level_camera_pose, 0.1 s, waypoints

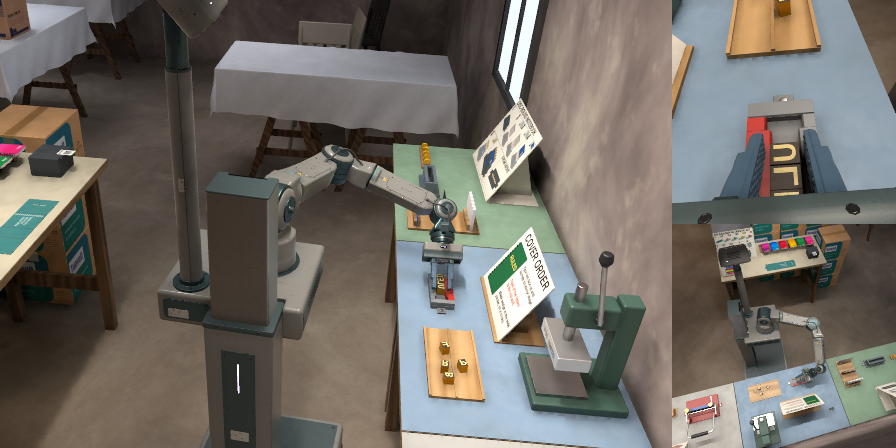R 359 1066 1522, -4 62 -78, -100 0 6, 32. Base. Camera 1107, 3 50 86, 100 -6 0
R590767630496562422400500506032 B500500500

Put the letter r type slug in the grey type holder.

R590764631495562422400500506032 B501500500
